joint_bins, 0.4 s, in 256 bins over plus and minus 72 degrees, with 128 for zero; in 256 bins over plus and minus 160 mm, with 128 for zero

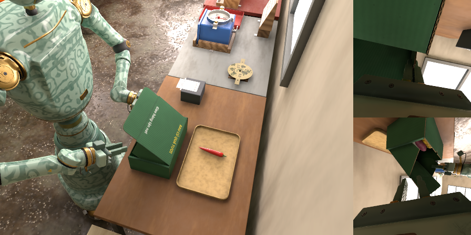R joints 35 74 -65 119 -48 8 84, 429 -203 223, 55 75 -38, -84 47 -28, 26. L joints 26 29 -77 102 -34 -86 123, 466 109 144, 99 2 -10, -2 100 0, 2. Torso joints 404. Base. Camera 812 -713 1113, -20 62 -76, 95 31 1

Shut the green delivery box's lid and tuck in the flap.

128 110 147 91 129 210 45 73 128 128 128 128 128 128 128 0 128 128 128 128
